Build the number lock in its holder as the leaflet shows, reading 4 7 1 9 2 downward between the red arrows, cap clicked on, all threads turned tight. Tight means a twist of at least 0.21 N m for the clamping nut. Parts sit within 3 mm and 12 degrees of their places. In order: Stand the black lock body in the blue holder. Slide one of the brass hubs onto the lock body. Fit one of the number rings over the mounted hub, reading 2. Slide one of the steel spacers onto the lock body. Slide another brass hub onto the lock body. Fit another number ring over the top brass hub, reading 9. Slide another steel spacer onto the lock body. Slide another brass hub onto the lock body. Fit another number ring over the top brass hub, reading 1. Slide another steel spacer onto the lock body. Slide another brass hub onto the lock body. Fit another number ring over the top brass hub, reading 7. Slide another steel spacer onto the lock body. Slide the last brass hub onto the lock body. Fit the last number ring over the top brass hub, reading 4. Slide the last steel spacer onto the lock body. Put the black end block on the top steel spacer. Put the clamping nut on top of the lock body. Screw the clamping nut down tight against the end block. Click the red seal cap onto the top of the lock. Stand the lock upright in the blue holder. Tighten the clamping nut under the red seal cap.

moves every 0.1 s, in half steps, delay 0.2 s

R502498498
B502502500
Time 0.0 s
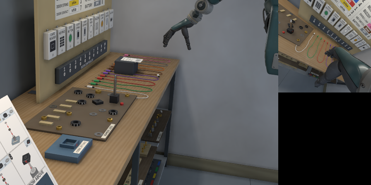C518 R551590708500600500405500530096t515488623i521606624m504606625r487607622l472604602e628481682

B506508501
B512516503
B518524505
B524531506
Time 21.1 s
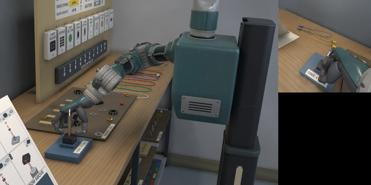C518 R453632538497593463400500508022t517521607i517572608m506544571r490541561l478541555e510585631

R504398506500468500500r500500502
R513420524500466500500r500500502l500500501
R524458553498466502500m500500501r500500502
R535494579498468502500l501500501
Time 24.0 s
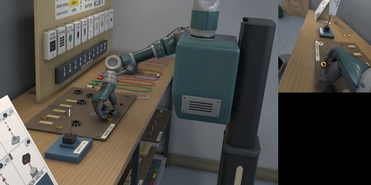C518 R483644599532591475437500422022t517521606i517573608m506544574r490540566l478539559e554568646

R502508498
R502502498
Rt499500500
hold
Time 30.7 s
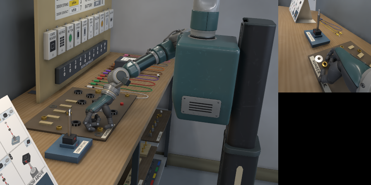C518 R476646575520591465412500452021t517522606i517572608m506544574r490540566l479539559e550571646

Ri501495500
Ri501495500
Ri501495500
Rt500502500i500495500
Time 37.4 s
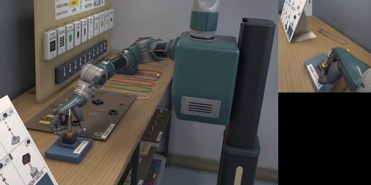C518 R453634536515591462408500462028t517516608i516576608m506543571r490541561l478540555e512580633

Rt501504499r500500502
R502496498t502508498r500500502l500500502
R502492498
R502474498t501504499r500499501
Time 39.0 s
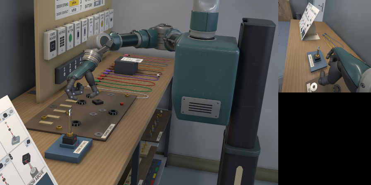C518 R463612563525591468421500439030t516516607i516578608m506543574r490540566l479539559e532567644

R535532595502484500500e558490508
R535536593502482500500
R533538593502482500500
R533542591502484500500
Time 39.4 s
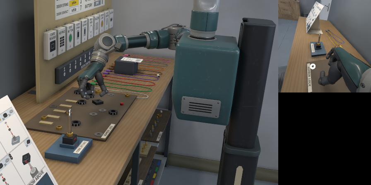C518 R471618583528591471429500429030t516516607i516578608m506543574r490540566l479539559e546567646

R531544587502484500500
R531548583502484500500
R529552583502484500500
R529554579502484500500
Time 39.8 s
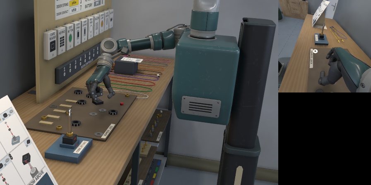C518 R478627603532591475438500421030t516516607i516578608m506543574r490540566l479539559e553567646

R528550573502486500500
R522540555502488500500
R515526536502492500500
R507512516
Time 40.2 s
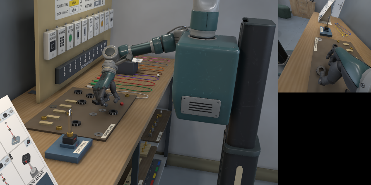C518 R484637619534591478447500416030t516516607i516578608m506543574r490540566l479539559e554568646

R504504506502498500500
hold
hold
R500504488
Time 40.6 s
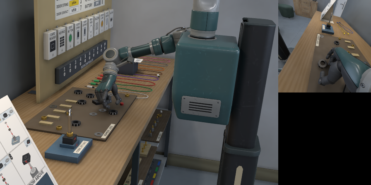C518 R485640623535591479449500414030t516516607i516578608m506543574r490540566l479539559e553569646

R503512480
R503522478
R503526482
R502522488
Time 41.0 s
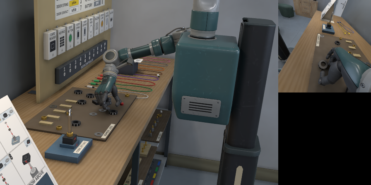C518 R485642620535591480449500414030t516516607i516578608m506543574r490540566l479539559e553569646

R502514494
R502506498
R502504498
hold
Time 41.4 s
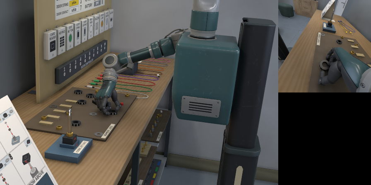C518 R485646619535591480449500414030t516516607i516578608m506543574r490540566l479539559e552571646

Rt499499500
Rt499502500i500498500
Rt500508500i501492500
Rt501512500i502489500
Rt501512500i502488500
Rt500504500i501495499
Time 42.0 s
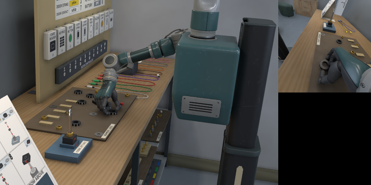C518 R485646619535591480449501414023t517520607i516573608m506543574r490540566l479539559e552571646

Rt498499499i500498498m500500499
Rt498501498i500495497m500500497r500500497l500500498
Rt499503498i501494497
R502498498t499504499i501495498m500500497r500500497l501500497
R502488498t499506499i501493498m500500497r500500497
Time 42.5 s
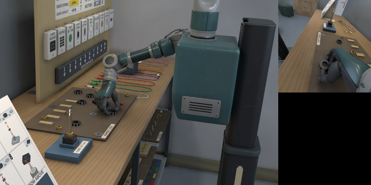C518 R485646619535591480449500414020t517521606i517570608m506543572r490540564l479539558e552571646

R500472494m500500497r500500497l501501498
R495448482500508500500t500504499i501495499m500500497r500500497l500500498
R489432466500516500500t500502499i500496499m500500497r500500497l500500498
R484428445498526500500r500501498l500501498
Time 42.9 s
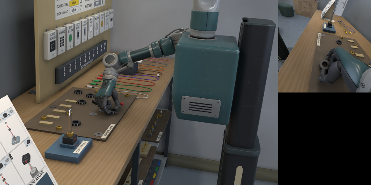C518 R485644619535591480449500414020t517522607i517570608m506543569r490540561l479540556e553570646

R476430427498534500500m500501499l500501499
R473434417498538500500r499502500
R471436415498538500500
R471442413498538500500
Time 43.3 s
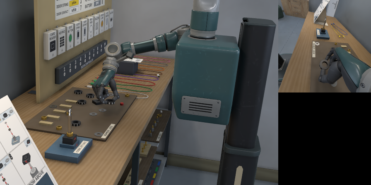C518 R481630608531591474435501424020t517522607i517570608m506544566r491541558l479540553e558566646

R471448411498538500500
R469454407496540500500
R469458405496540500500t501503498i501494498r500500499e472496503
R469466403498538498500t501504498m500500499r500501499l500501499
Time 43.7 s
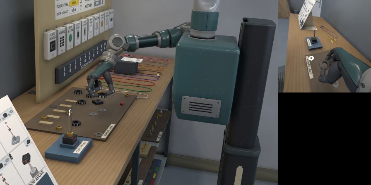C518 R474619591523592467417501444020t517522607i517570608m506544566r490542559l479541553e559565646

R469470401498538498500i501493498m500500498r500501498
R469478399498538498500t500505498l500501498
R467478401498538498500i501492497m500500498r500501498
R467482401500538498500
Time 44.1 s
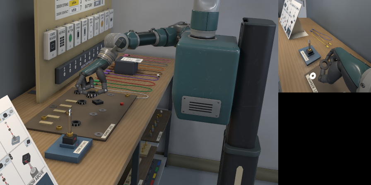C518 R466611571513592462405501470020t518522606i517570608m506544565r490542558l478541552e549565646

R467488403500538498500
R469496409500536500500
R473504417500534500500e388516448
R480508433500526500500
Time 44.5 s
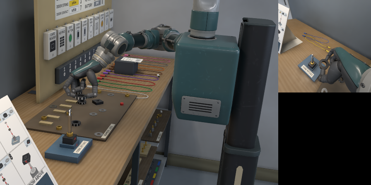C518 R458608551502592460400501497020t518522606i517570608m506544563r490543556l478542551e526569642

R485508454500518500500t499504499i501494498m500501500
R493506476500510500500t499502499i501496499
Rm500500502r500499501l501499501
Rr500499502l501499502
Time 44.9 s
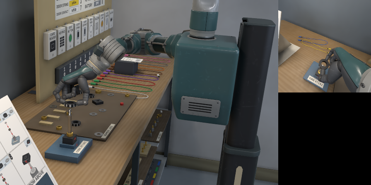C518 R453608538494591460401500516020t518522606i517570608m506545563r490543556l478542551e507572632

Ri500496499m500499503r500499503
R502502498t500501499l500500502
R504512500
R506526504500502500500
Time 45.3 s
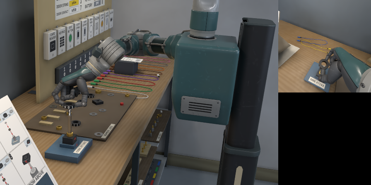C518 R452609537493591460402500518020t517522607i517570608m506545565r490542558l479541553e505572631

R504546502
R502564500
R502572498
R502570498e512534496
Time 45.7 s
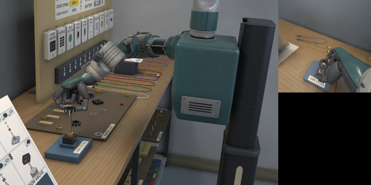C518 R453614538493591460402500518020t517522606i517570608m506544566r490542559l478541554e507576631

R502556498e510524498
R502540496e506516498
R502526496
R500518498
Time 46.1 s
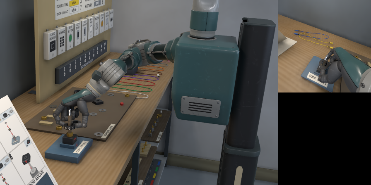C518 R453628538493591460402500518020t517522606i517570608m506544566r490542559l478541554e509583631

hold
hold
R502500498
hold
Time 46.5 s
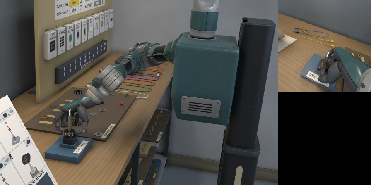C518 R453632537493591460402500518020t517522606i517570608m506544566r490542559l478541554e510585630

hold
R502504498
R502510498
hold
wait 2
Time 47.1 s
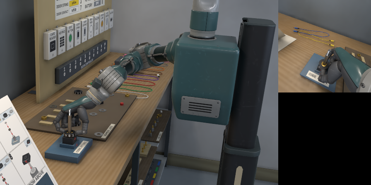C518 R453634538493591460402500518020t517522606i517570608m506544566r490542559l478541554e510586630

Ri500498499
Rt500501500i500499500
Rt500499500i500501500
Rt500498500i500502500
Rt500497500i500502500
Rt499497500i499503500
Rt499497500i499504500m500500502r500499501l500499501
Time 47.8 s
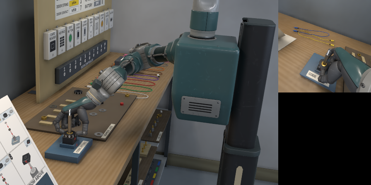C518 R453634538493591460402500518022t518521607i517572608m506544566r490542559l478541554e510586630

Rt499499500m500499505r500498503l500500502
Ri500502499m500500505r500499505l500500503
Ri500500499m500500505
Rr500500502
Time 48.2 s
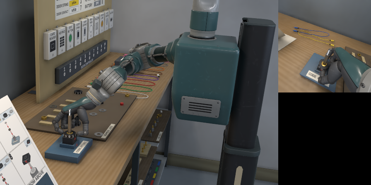C518 R453634538493591460402500518027t516518607i516576608m506543570r490540561l478541555e510586630

R500498498r500500502l500500501
R500488498m500500501
R500470498500498500500l500500501
R502446498502490500500
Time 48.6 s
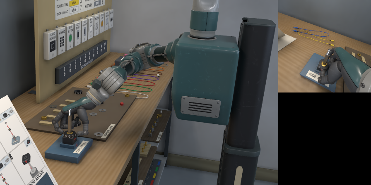C518 R453633538493591460402500518027t516518607i516576607m506544574r490540565l478541558e510585630

R502424498502480500500l501499501
R502410500500472502500l501498502
R504408504500468502500e517432525
R513428516502466500500
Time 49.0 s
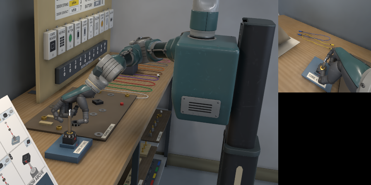C518 R453619538498592460400500506027t516518607i516576607m506544574r490540566l479540559e510577633

R525464537506468500500
R538504557508468502500
R546530569510468504500
R548546572510468504500
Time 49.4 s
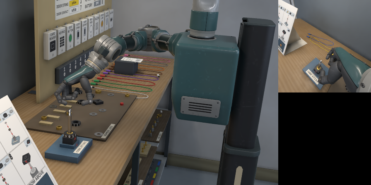C518 R457610543506593463401500485027t516518607i516576607m506544574r490540566l479539560e516568637

R544554567510468504500
R538562561508468504500
R534570553508468504500
R533574547506470504500
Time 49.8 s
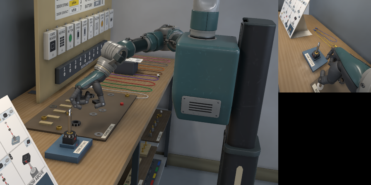C518 R468622560512595472408500460027t516518607i516576607m506544574r490540566l479539560e539568645

R531574543506472504500
R525564535506476504500
R517548525504482502500
R510528512504488502500
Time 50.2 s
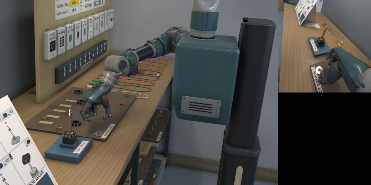C518 R474635569515596477418500443027t516518607i516576607m506544574r490540566l479539560e545569646

R504512504
hold
hold
hold
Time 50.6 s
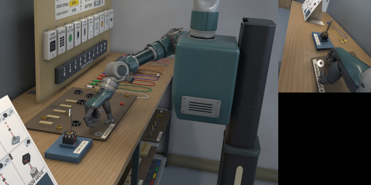C518 R476641572516597480422500437027t516518607i516576607m506544574r490540566l479539560e547570646

R498506486
R497514478500500498500e476502497
R497524476
R497526482
R500522488
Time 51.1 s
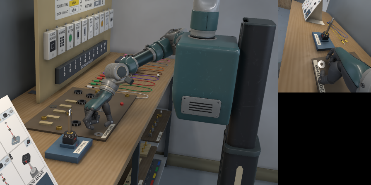C518 R475642569516597480422500437027t516518607i516576607m506544574r490540566l479539560e545571646

R502516494
hold
hold
hold
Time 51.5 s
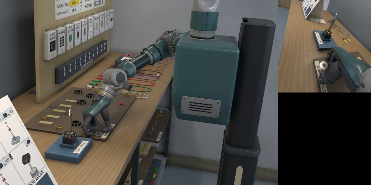C518 R475647567517597480422501437027t516518606i516576607m506544574r490540566l479539560e542572645

R502504498t500505500i500495500
hold
Ri500495500
Ri501495500
Ri501495500
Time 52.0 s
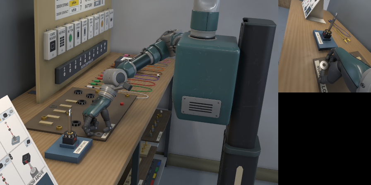C518 R475647568517597480422501437022t517521606i517571607m506544574r490540566l479539560e542572645

Rt500500501i501495500
Rt499497500i500495500
Ri500495500
R502504496i500495500
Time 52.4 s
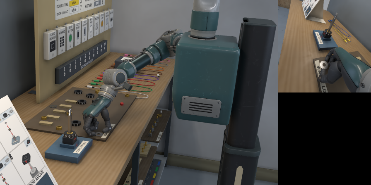C518 R475647568517597480422501438018t517522606i518566607m506544574r490540566l479539560e542572645

Rt499498501i500495500
Ri500499500
Rt500501500i501498498m500500499r500500499l500501499
Rt500503500i501497498m500500497r500500497l501500497
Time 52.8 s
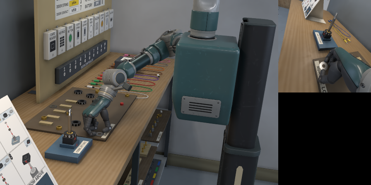C518 R474647567516597480422501437017t517520606i518561608m506544574r490540566l479539560e541572645

Rt500503500i501496499l501500497
R502496498m500500497r500500497l501500497
R502484496i500495498m500500497r500500497l500500497
R498458492m500500497r500500497
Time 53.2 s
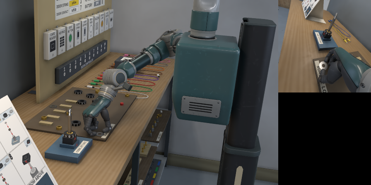C518 R475647567517597480422501437017t517521606i518562608m506544572r490540563l479539557e541572645

R493432484t499500499i500497498m500500497r500501498l500501498
R485412474
R477404459498500500500l500501500
R470402451t500501499m500500501
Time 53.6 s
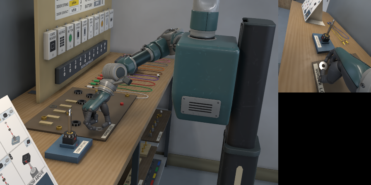C518 R474639566516597480422500438016t517521607i518561608m507544568r490540560l479539554e542571645

R466404445
R460412439e427476482
R454426431e413472473
R452450424
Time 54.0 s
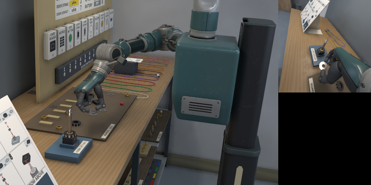C518 R467619558516597480421500438017t516520606i518561608m507544568r490541560l479540554e533567644

R452476424500500498500
R458492435
R470506449
R483508467
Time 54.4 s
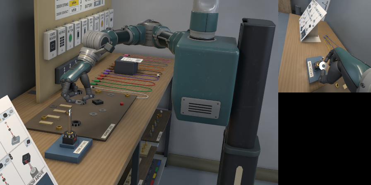C518 R457608543516597480421500438017t517520606i518561608m507544568r490541560l479540554e514563637

hold
R500500496
hold
hold
